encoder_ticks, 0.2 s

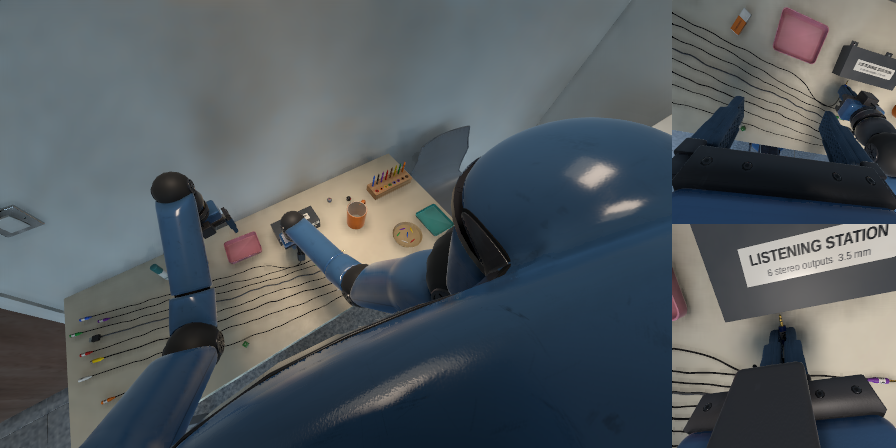R joints -5 16 62 -2 -66 10, 565 -179 34, 21 -2 -98, -7 -100 0, 8. L joints -20 31 85 1 -114 -159, 579 31 287, 4 -4 -100, 0 -100 4, 94. Torso joints 788. Base. Camera 87 -39 940, 44 -30 -85, -57 -82 0
1988,2233,2751,2023,1294,2162,8,1824,2403,3019,2064,755,234,94,788,0,0,2048

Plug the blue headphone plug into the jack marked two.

1988,2231,2754,2023,1294,2164,0,1824,2403,3018,2065,755,234,94,788,0,0,2048
